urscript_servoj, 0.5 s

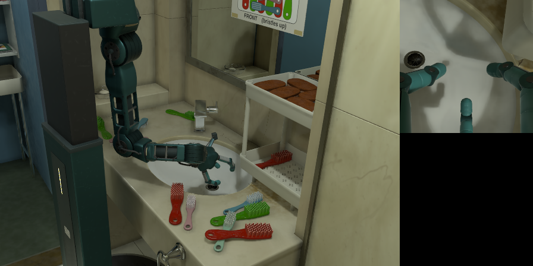R joints 64 -5 107 64 -107 45, 374 -195 19, 69 -8 -72, -25 -96 -13, 65, tips 0 -41 153, 35 20 152, -35 20 153. Torso joints 665. Base. Camera -583 -1216 855, 57 70 -43, 78 -63 3
servoj([1.1217, -0.0799, 1.8613, 1.1200, -1.8701, 0.7796])
rq_move(143)
set_thumb([0.000, -0.041, 0.153])
set_index([0.035, 0.020, 0.152])
set_middle([-0.035, 0.020, 0.153])
set_torso([0.665])
set_base([0.000, 0.000, 0.0000])

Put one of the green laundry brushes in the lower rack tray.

servoj([0.9289, -0.0924, 1.8481, 0.9453, -1.8098, 0.4810])
rq_move(142)
set_index([0.036, 0.021, 0.152])
set_middle([-0.036, 0.020, 0.153])
